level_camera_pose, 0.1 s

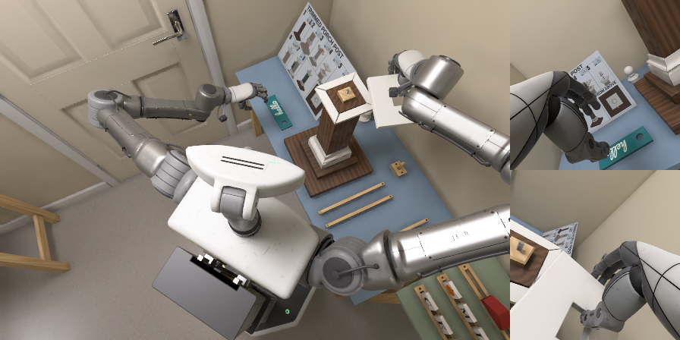R 346 818 574, 12 99 10, -12 -9 99, 50, tips 13 18 134, 25 84 135, 6 84 136, -11 83 131. L -79 1137 725, 34 93 15, -85 37 -38, 54, tips 13 -16 134, 25 -86 135, 6 -86 135, -11 -86 131. Base. Camera 1997, -7 93 36, 100 8 0
R587704393512599510488491599050t500500500i500500500m500500500r500500500 L480784431534593515415537462054t500500500i500500500m500500500r500500500 B500500500

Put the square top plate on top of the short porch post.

R573699399514599506478497597035t501529493i499484497m500491498r499496499 Lm500501500
